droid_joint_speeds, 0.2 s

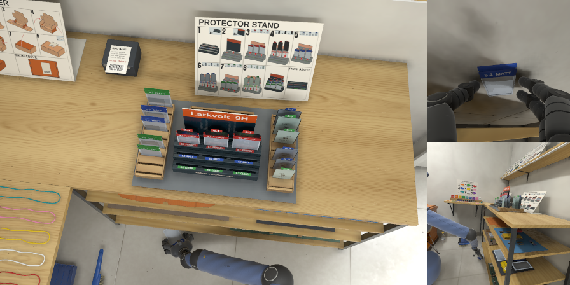R joints 67 8 -123 73 -16 -29 31, 804 157 27, 47 31 -83, -43 90 9, 77, tips 0 -50 177, 15 50 178, -15 49 178. Torso joints 244. Base. Camera 518 -47 2200, 36 0 -93, 1 -100 0

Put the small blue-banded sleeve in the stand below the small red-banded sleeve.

[-0.02, -0.02, -0.01, -0.03, 0.01, -0.02, -0.02, 0.49, 0.000, -0.021, 0.000, 0.000, 0.015, 0.000, 0.000, 0.014, 0.000, 0.000, 0.000, 0.000, 0.00]
